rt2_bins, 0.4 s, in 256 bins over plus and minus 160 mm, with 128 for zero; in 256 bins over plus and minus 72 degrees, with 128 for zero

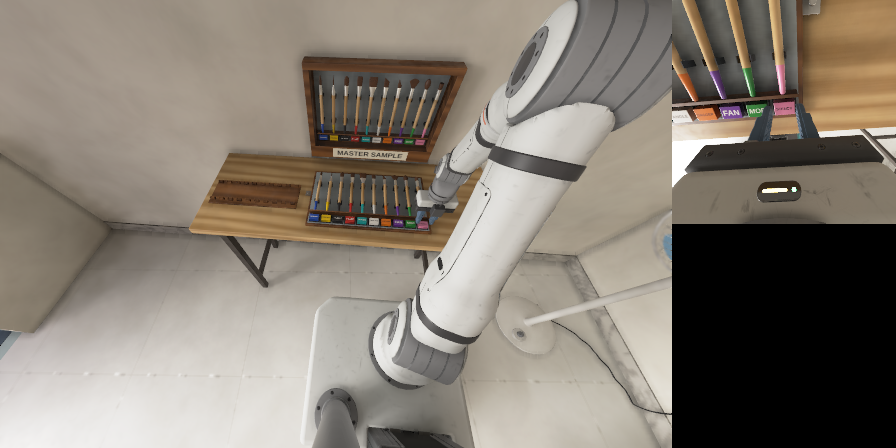R 447 -110 36, 0 0 -100, 0 -100 0, 34. Base. Camera -6 156 655, 55 4 -83, 8 -100 0

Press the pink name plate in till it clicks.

0 128 128 128 128 128 128 255 128 128 128
